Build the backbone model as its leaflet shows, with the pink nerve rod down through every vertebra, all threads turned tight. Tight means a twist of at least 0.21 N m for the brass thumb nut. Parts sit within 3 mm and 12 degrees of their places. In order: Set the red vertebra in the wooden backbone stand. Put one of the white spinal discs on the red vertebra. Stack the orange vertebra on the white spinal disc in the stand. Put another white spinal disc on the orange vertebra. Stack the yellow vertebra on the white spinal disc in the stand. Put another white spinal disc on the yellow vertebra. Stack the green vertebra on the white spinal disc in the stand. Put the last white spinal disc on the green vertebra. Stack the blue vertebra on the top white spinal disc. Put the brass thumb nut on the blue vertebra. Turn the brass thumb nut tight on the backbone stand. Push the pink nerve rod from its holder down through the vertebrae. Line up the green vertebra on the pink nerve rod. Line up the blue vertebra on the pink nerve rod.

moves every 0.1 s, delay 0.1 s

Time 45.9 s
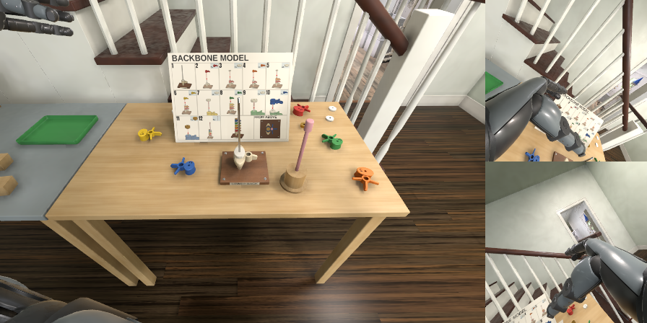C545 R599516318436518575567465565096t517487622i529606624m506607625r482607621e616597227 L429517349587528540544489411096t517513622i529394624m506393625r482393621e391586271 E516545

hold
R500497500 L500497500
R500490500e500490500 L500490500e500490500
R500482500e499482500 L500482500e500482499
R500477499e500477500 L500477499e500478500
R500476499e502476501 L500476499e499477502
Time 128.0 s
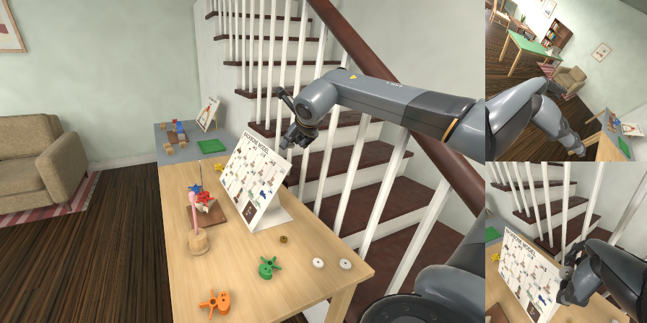C527 R536560404459585532570507571016t517523608i526568609m506544566r487542558e597533306 L362526239522528594598490480096t517513622i529394623m506393625r482393621e401594162 E464526

R454494525500490501500
R454497526501490500500t501503499
R455500527501489500500
R455500527501489500500e465511528
R455500527501490500500
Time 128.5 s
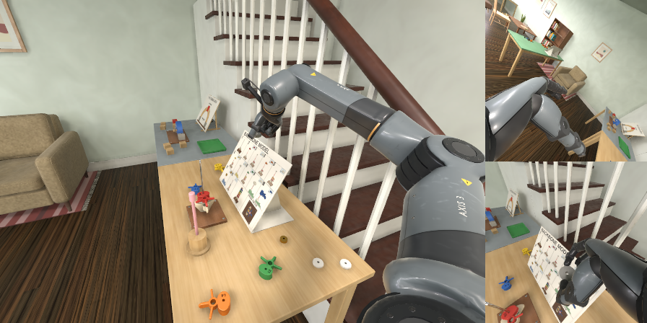C527 R511559418453585522554508584016t517523608i526568609m506544566r487542558e579542325 L362526239522528594598489481096t517513622i529394623m506393625r482393621e401594161 E464526

R455500527502490500500
R455501527501490500500
R456502527501490501500
R456509521502490501500
R458518513502491500500
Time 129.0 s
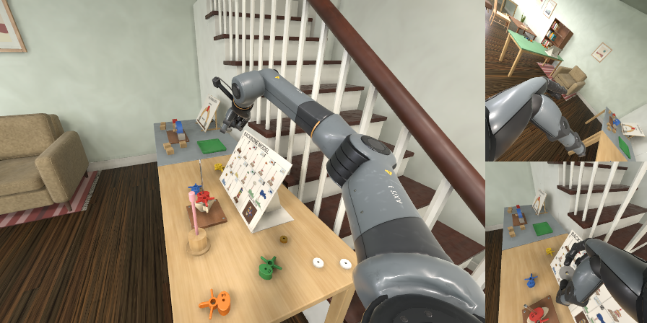C527 R485560432449585512536509593016t517523608i526568609m506544566r487542558e554546336 L362526239522528594598489481096t517513622i529394623m506393625r482393621e401594161 E464526

R466529499501494500500
R475537487501496501500
R485538482501497501500t500502499
R490533483
R493523487500499500500t500503499
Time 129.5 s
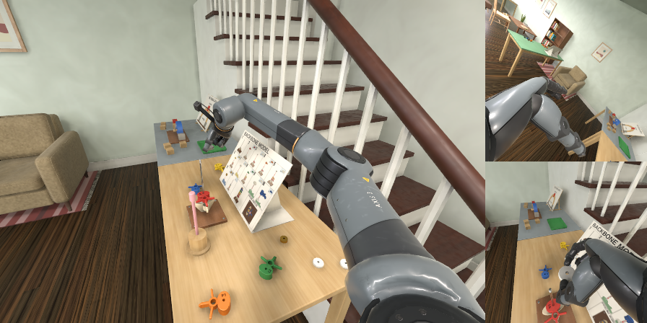C527 R472578426448585509529507596016t517523608i526568609m506544566r487542558e553553337 L362526239522528594598490480096t517513622i529394623m506393625r482393621e400594162 E464526

R495514492t500501499i500496499
R498507496i500497499m500500501r500499501
R500503498m500500502r500499502
hold
Rm500500502
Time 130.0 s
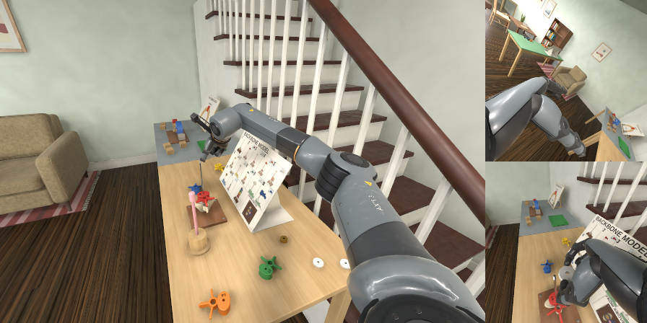C527 R470582424448585508528507596016t517523608i526568609m506544568r487541560e554555337 L362526239522528594598490480096t517513622i529394623m506393625r482393621e401594162 E464526

hold
hold
R492499500
R485499500
R484501500
R488502500
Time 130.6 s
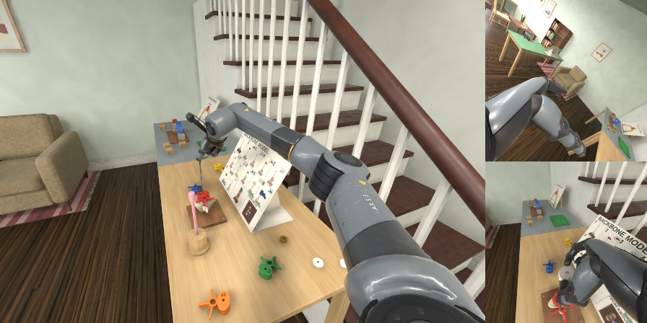C527 R466582424448585508528508596016t517523608i526568609m506544569r487541560e550555337 L362526239522528594598489480096t517513622i529394623m506393625r482393621e401594162 E464526

R494504500
R499506500
R500507500
R500506500
R500504500
